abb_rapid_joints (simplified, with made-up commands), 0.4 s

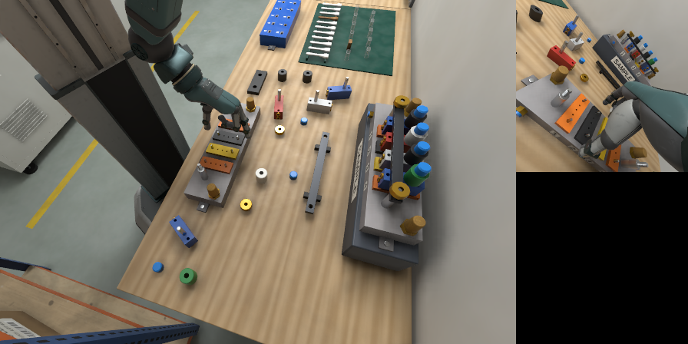R joints -19 79 132 -69 -9, 342 105 64, 4 -9 -100, 90 44 0, 62, tips 15 -6 124, 15 100 125, 6 43 74. Torso joints 884. Base. Camera 679 -115 524, -37 34 -86, 73 68 -5
MoveAbsJ [-18.6,79.2,132.3,-68.9,-9.1], v10, fine, tool0;
g_MoveTo 62.0;
Set_thumb [14.7,-5.7,123.9];
Set_index [14.8,99.5,125.1];
Set_middle [5.9,43.2,74.0];
Set_torso [884.0];
Set_base [0.0,0.0,0.0];

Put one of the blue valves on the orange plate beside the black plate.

MoveAbsJ [-18.6,78.4,133.0,-68.8,-8.7], v10, fine, tool0;
g_MoveTo 62.2;
Set_thumb [14.7,-5.8,123.9];
Set_index [14.9,99.5,125.2];
Set_middle [5.9,43.3,73.5];
